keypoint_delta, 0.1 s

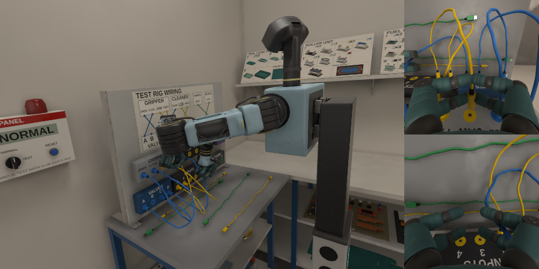R -21 500 1089, -10 100 0, -60 -6 -80, 22, tips 19 -18 109, 19 20 110, -19 18 109, -19 -18 109. L -154 377 932, 1 100 -1, -60 0 -80, 0, tips 19 5 106, 19 -6 106, -19 -11 107, -19 11 106. Base. Camera 602, -2 23 97, 100 8 0

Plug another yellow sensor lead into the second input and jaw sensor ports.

R502438504513499505519504512t500500501i500498499m500500500r500500500 L489512510499500501499500501t500490491i500516485m500518484r500483485 B500500500
